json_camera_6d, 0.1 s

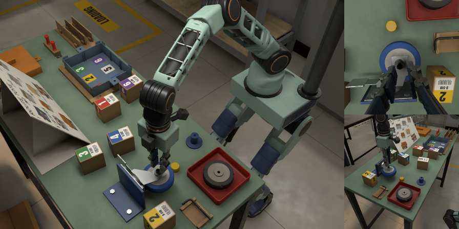R -38 144 1056, -1 66 75, 79 47 -40, 22. Base. Camera 1025, 1 -66 -75
{"arm": {"position": [-0.038, 0.144, 1.056], "rotation": [0.617, -0.583, 0.528, 0.787, 0.469, -0.400], "gripper": 0.022}, "base": [0.000, 0.000, 0.000]}

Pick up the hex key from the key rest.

{"arm": {"position": [-0.013, 0.158, 1.052], "rotation": [0.421, -0.630, 0.653, 0.903, 0.361, -0.233], "gripper": 0.022}, "base": [0.000, 0.000, 0.000]}
